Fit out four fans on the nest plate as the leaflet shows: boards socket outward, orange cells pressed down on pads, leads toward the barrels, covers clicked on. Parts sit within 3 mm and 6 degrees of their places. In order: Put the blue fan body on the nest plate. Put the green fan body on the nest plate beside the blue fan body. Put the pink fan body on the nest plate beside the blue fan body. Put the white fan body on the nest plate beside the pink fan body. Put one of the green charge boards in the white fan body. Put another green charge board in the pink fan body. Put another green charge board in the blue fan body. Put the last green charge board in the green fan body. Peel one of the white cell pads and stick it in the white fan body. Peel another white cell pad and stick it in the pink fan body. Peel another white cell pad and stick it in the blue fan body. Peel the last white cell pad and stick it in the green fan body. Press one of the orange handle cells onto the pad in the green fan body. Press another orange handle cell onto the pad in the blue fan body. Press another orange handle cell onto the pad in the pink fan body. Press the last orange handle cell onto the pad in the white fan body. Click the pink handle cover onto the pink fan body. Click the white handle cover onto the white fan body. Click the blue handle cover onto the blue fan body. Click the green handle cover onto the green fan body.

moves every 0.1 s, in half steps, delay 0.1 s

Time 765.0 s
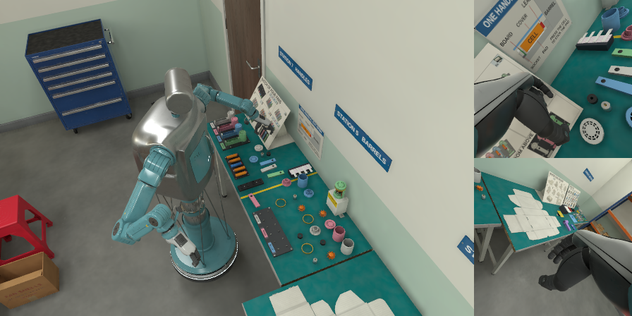C545 R430801418501600500574500432038t515520625i521573625m504573625e360800449 L515854648498600499400498500039t515490617i515415619m506456574e426795684

L537524405499486498500t501488492i501510491
L541524404500486500500t501490497i501510498
L545524405502486499500t501489499i501511500
L549524407500486497500t501492499i501507500
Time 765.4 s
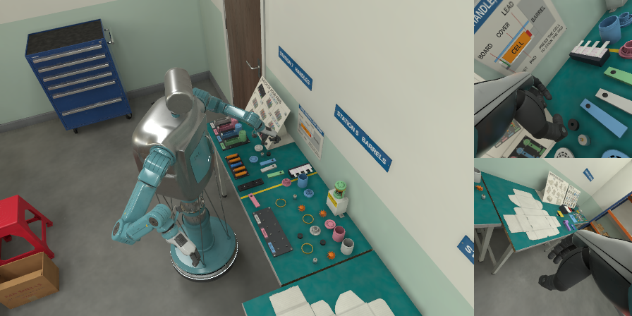C545 R430801418501600500574500432038t515520625i521573625m504573625e360800449 L523859627499600499401498488020t517477607i517429608m506456574e440810673

L553524409499486498500t501494500i501505500
L557524411500486500500i501504500
L561524415502486499500t500502500i500503500
L564524418500486497500t500501500
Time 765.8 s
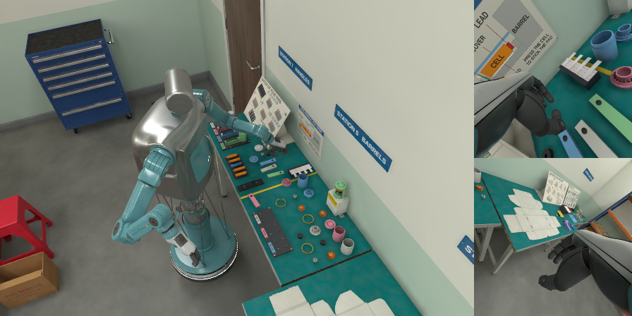C545 R430801418501600500574500432038t515520625i521573625m504573625e360800449 L535865608499600499403499478009t518470607i518436608m506456574e453823652

L564522424500486497500t500502499i500502499
L562522431502488499500t500496498i501505498m500500498
L549516450502492499500t500499500i500501500m500501500
L533510468499494498500t500496499i500503499m500500499
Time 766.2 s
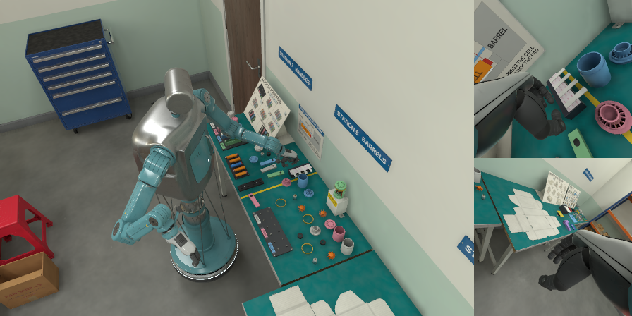C545 R430801418501600500574500432038t515520625i521573625m504573625e360800449 L549869593500600500405500469007t518470605i518439607m506456573e466825631

L515506487499496498500t500500501i499497501m500500501
L505504496
L500502500
hold
